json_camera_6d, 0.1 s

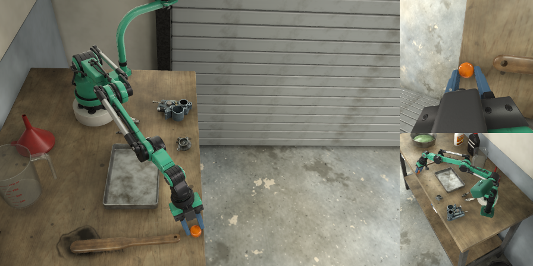R -15 246 897, 24 81 53, -92 37 -15, 28. Camera 852, 6 -68 -73
{"arm": {"position": [-0.015, 0.246, 0.897], "rotation": [0.315, 0.451, -0.835, -0.917, 0.370, -0.147], "gripper": 0.028}}

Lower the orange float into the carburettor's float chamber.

{"arm": {"position": [-0.015, 0.245, 0.896], "rotation": [0.317, 0.450, -0.835, -0.917, 0.370, -0.148], "gripper": 0.025}}
